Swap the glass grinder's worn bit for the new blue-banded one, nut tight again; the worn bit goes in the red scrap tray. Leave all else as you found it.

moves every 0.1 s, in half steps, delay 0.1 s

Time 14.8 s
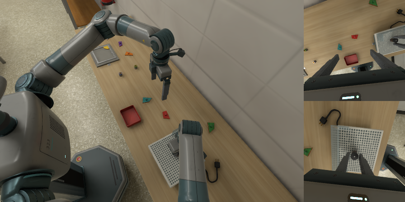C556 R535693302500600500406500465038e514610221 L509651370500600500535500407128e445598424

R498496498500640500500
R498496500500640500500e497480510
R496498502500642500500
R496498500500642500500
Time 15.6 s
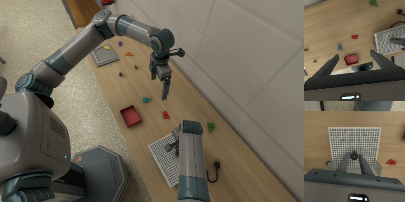C556 R535693302500600499475500597038e513603223 L510651370500600500535500407128e445598424

R498498500500640498500
R498496500500640500500e495478514
R498498500500640500500
R498498500502634500500
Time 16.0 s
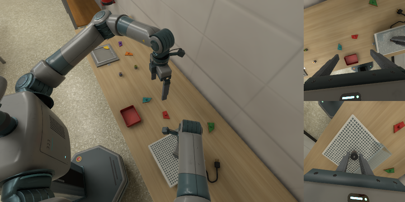C556 R535693302500600499554501584038e512599224 L509651370500600500535500407128e445598424

R496498500502618500500e495478514
R496498498500580500500
hold
R498498500500514500500
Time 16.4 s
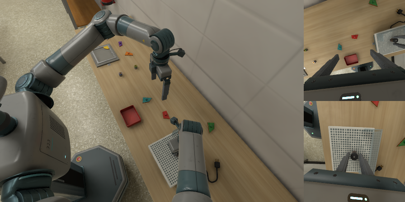C556 R535693302500600500593500536038e510595226 L509651370500600500535500407128e445598424

R498498500500504500462
hold
hold
hold
R498498500500492498500
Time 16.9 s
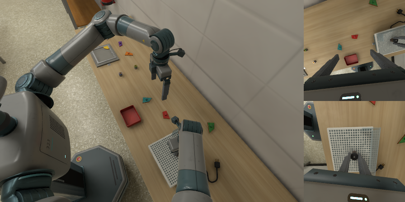C556 R535693302500600500595500532028e510594227 L509651370500600500535500407128e445598424

R498498500500458498500
R498498500500418500500
R498498500500384500500e509528493
R498498500500368500500
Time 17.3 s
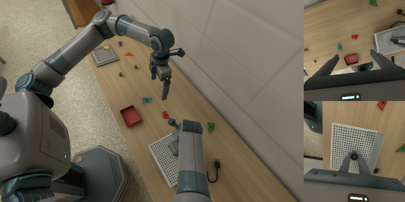C556 R534693302500600500581500558028e511596226 L510651370500600500535500407128e445598424

R498498500500362500500
R498498500500360500500e507528493
R498498500500358500500
R498498500500358500500
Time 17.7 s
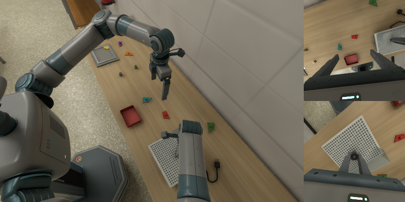C556 R534693302500600500514500599028e512601224 L509651370500600500536500407128e445598424

R498498500500358500500e508526497
R498498500500358500500
R498498500500358500500e506520501
R498498500500358500500
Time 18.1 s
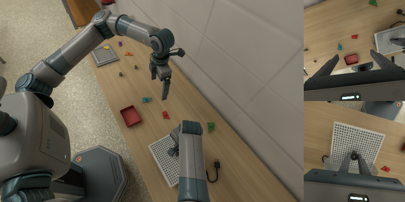C556 R534693302500600500436500577028e513605222 L509651370500600500535500407128e445598424

R498498502500360500500
R498498502500360500500e506522501
R498498502500358500500
R498498502498358500500
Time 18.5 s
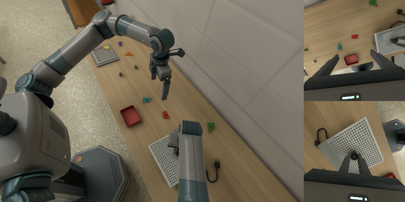C556 R535693302500600500400500505028e514608221 L510651370500600500535500407128e445598424

R498498502498358500500e504516504
R498498500498358500500
R498498500500358500500
R498498500498358500500e504518504
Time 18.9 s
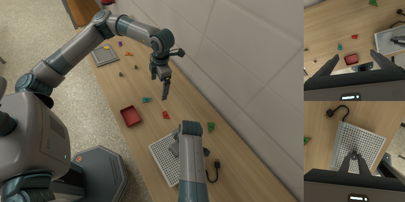C556 R535693302500600500430500429028e514611221 L509651370500600500535500407128e445598424

R498498500498360500500
R498498500498358500500e505514508
R498498500498358500500
R498498500498360500500e505514508
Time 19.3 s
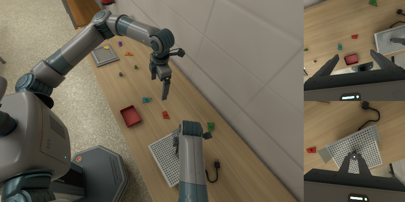C556 R535693302500600500506500400028e515614220 L509651370500600500535500407128e445598424

R498498500498368500500
R498498500498382498500
R498498500498420498500e502506506
R498498500500458498500
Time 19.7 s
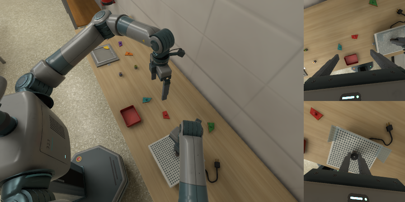C556 R535693302500600500572500431028e515616220 L509651370500600500535500407128e445598424

hold
hold
hold
hold
R498498500498500498510
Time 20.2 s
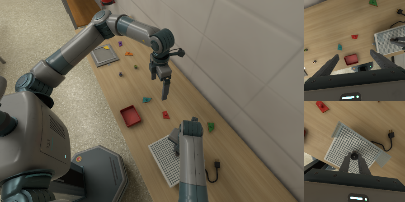C556 R535693302500600500580500440028e515616220 L509651370500600500535500407128e445598424

hold
hold
hold
R498498500500522500500
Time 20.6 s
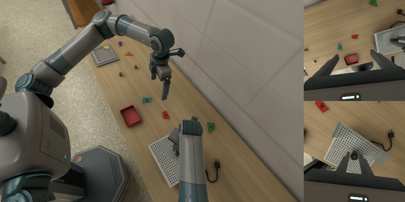C556 R535693302500600499580500440038e515616220 L509651370500600500535500407128e445598424

R498498500502560500500
R498498500502600500500e501494506
R496498500500626500500
R496496500500636500500e499484508
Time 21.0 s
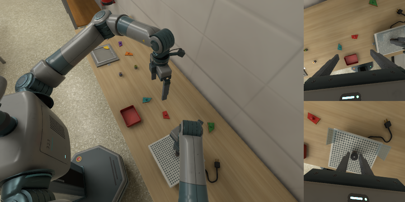C556 R535693302500600500543500410038e515615220 L510651370500600500535500407128e445598424

R496498500500640500500
R498498500500640498500
R498498498500642498500e499486506
R498498498500642500500
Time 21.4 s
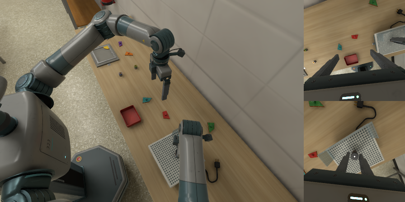C556 R535693302500600500473500404038e515613220 L509651370500600500536500407128e445598424

R498498500502642500500e499484508
R498498500500642500500
R498498500500642500500e499484510
R498498500500642500500
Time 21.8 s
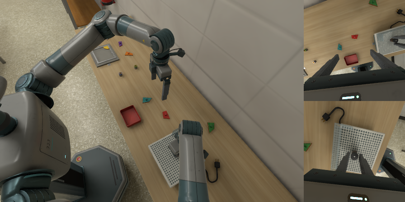C556 R535693302500600500410500456038e514610221 L509651370500600500535500407128e445598424

R498498500500640500500e497480506
R498496500500640500500
R498496500500642500500
R496498500500642500500e497482508
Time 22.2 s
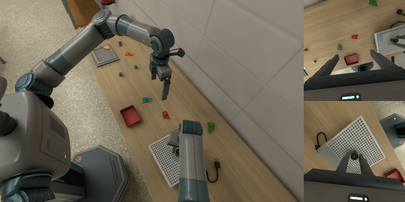C556 R535693302500600500407500536038e513607222 L509651370500600500535500407128e445598424

R498498500500642500500
R498498500500640500500
R498498500500642500500e497480510
R498498500500642498500
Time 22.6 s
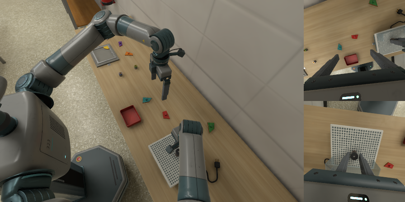C556 R535693302500600500465500594038e513604223 L509651370500600500536500407128e445598424

R498498500500642498500
R496498498500640500500e495478512
R496496500502640500500
R498496500502636500500
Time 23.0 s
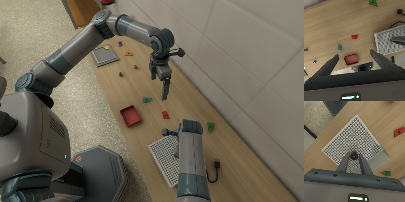C556 R535693302500600499546501589038e512600224 L509651370500600500535500407128e445598424

R498498500502628498500e495480514
R498498500500602500500
R498498498500560500500
R498496500500526500500
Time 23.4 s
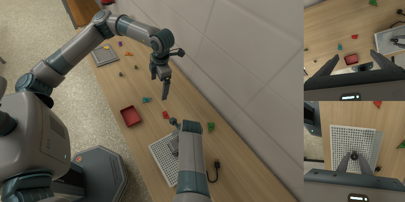C556 R535693302500600500592500539038e511596226 L509651370500600500535500407128e445598424

hold
R496498500500500500462
hold
R498500500
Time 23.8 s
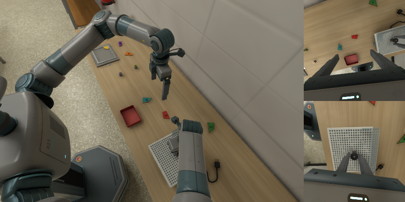C556 R534692302500600500594500533028e510595226 L509651370500600500535500407128e445598424

hold
R498500500500478500500
R498500500500440500500e504512500
R498498500500400500500
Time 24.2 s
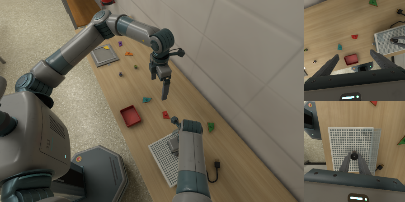C556 R535692302500600500592500539028e511595226 L509651370500600500535500407128e445598424

R498498500500374500500
R498498500500362500500e509530493
R498498500500360500500
R498498500500358500500e508526497
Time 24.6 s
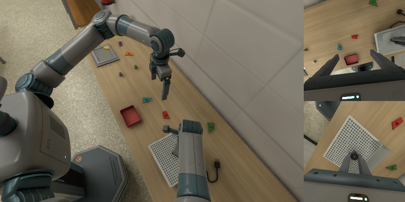C556 R534692302500600500544500590028e511599224 L510651370500600500535500407128e445598424

R498498500500358500500
R498498500500358500500
R498498500500358500500e508524499
R498498500500360500500
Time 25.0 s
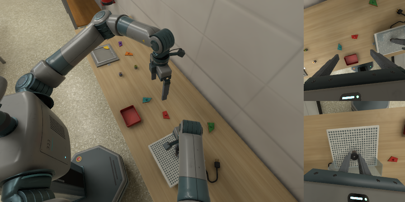C556 R534692302500600500463500593028e513603222 L510651370500600500535500407128e445598424

R498498500500360500500
R498498502500358500500e506522501
R498498502500358500500
R498498502500358498500
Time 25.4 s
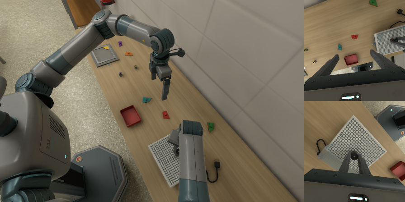C556 R535692302500600500406500535028e513607221 L510651370500600500535500407128e445598424

R498498502500358498500e504518500
R498498502500358498500
R498498502500358498500
R498498502500358498500e504518502
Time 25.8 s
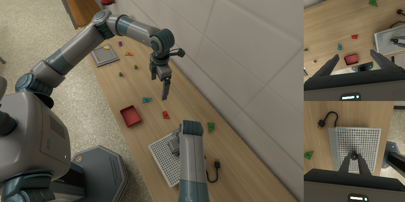C556 R535692302500600500411500454028e514610221 L510651370500600500535500407128e445598424

R498498502500358498500
R498498500500358498500
R498498500500360500500e504518502
R498498500500360500500
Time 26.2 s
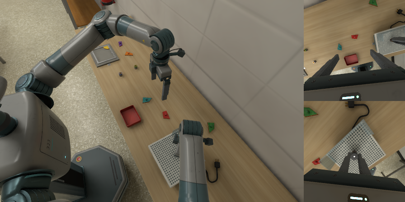C556 R535692302500600500475500403028e514613220 L510651370500600500535500407128e445598424

R496498500500358500500e502510500
R496498500500362500500
R496498500500370500500
R498498500500400500500
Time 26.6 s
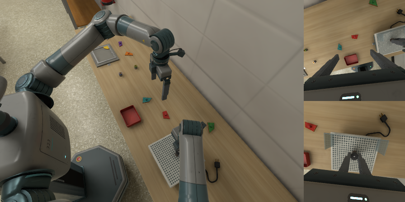C556 R535692302500600500554500416028e515615220 L510651370500600500536500407128e445598424

R498498500500440500500
hold
hold
hold
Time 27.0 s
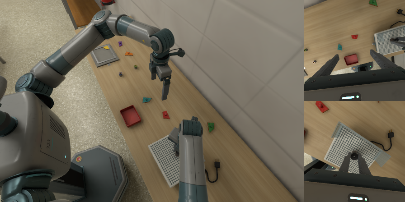C556 R535692302500600500580500439028e515617220 L509651370500600500535500407128e445598424

hold
R498498500500500500510
hold
hold
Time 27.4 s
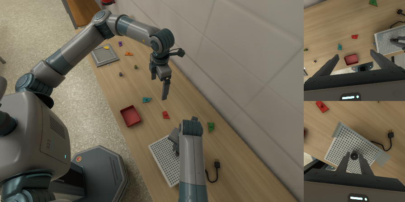C556 R535692302500600500580500440038e515617220 L509651370500600500535500407128e445598424

hold
R496498500500522500500e501494506
R496498500500562500500
R498498500500600500500
R498498500500624498500e498486504
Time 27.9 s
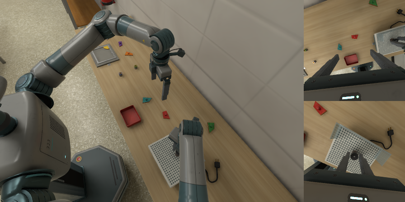C556 R535692302500600500572500430038e515616220 L510651370500600500535500407128e445598424

R498498500500636498500
R496498500500640500500
R496498500502642500500e498486504
R498498500500642500500
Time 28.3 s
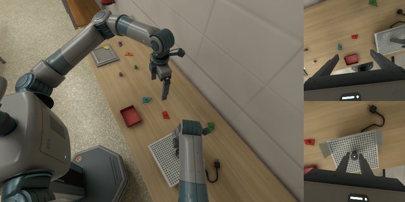C556 R534692302500600500493500400038e515613220 L509651370500600500535500407128e445598424

R498498498500642500500
R498498500500642500500e499486508
R498498500500642500500
R498496500500640500500
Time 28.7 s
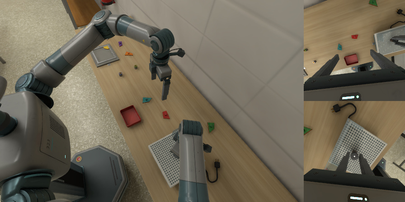C556 R535692302500600500428500430038e514611221 L509651370500600500535500407128e445598424

R498498500500640500500e499486508
R498498500500640498500
R498498500500642498500
R496498500500642500500e497480510
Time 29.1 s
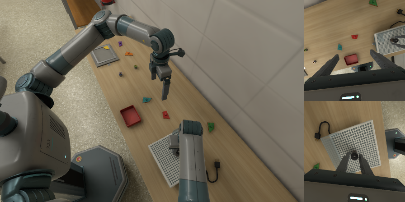C556 R535692302500600500400500506038e514608221 L510651370500600500535500407128e445598424

R498498500502642500500
R498496500500642500500
R498496500500642500500e497482510
R498498500500642500500
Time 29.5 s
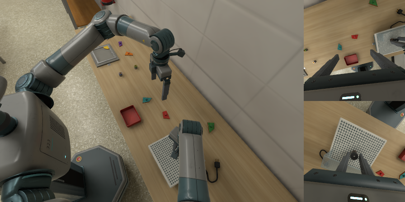C556 R535692302500600500438500578038e513605222 L509651370500600500535500407128e445598424

R498498500502640500500e495476510
R498498498502640500500
R498498500502640500500
R496498500500642500500e495478514
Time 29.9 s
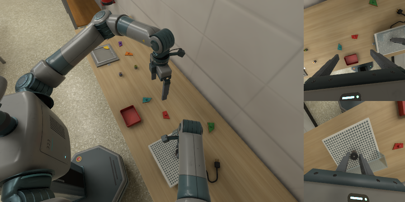C556 R535692302500600500516500599038e512601223 L510651370500600500535500407128e445598424

R496498500500638500500
R498496500500628500500
R498498500500600500500e495480512
R498498498500560500500
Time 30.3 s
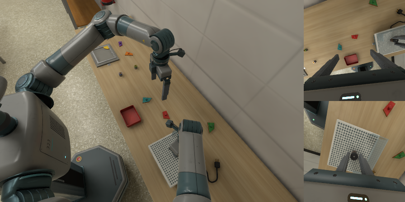C556 R535692302500600500582500557038e511597225 L509651370500600500535500407128e445598424

hold
hold
R498498500500502500462
R498498500
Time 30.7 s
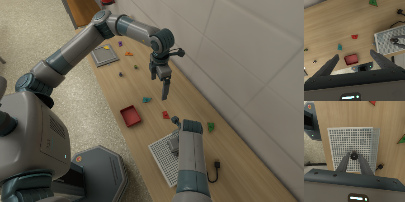C556 R535692302500600500594500533038e510595226 L509651370500600500535500407128e445598424

hold
hold
R498498500500476500500
R498498500500438500500
